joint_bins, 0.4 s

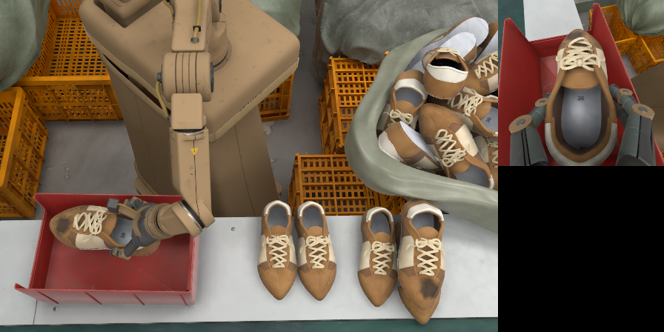R joints 45 66 69 155 -77 62, 208 -359 941, -57 -36 -74, -55 84 1, 70, tips 0 -42 122, 10 42 123, -10 42 123. Torso joints 530. Camera 600 -426 1879, -30 32 -90, 72 70 0

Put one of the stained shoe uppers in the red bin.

131 182 80 126 131 134 133 128 128 128 128 128 128 128 128 128 128
